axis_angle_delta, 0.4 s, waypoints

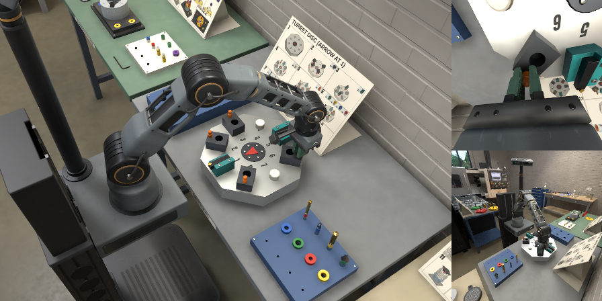R 554 -147 128, 0 0 -100, 1 100 0, 12. Base. Camera -91 -718 1153, 34 52 -78, 85 -52 2

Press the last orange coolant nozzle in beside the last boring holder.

position: 0.0 0.0 -0.8; rotation: 0.28 -0.96 0.03 0.7; gripper: 0.0
base: 0.0 0.0 0.0
